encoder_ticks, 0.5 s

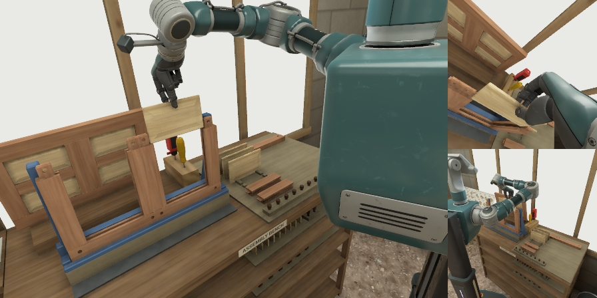R joints 111 38 -92 110 71 -105 89, 532 -123 394, -4 -12 -99, 89 -45 2, 3, tips 12 36 125, 23 54 125, 3 54 125, -10 43 56, -22 41 51. Torso joints 759. Base. Camera 69 388 567, 47 -77 -43, -87 -49 -8
3306,2484,1001,3299,2856,854,3066,3,12,36,125,23,54,125,3,54,125,-10,43,56,-22,41,51,759,0,0,2048

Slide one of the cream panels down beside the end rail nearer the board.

3353,2476,953,3298,2880,871,3098,0,17,57,117,22,48,123,5,40,118,-10,43,56,-21,41,51,760,0,0,2048
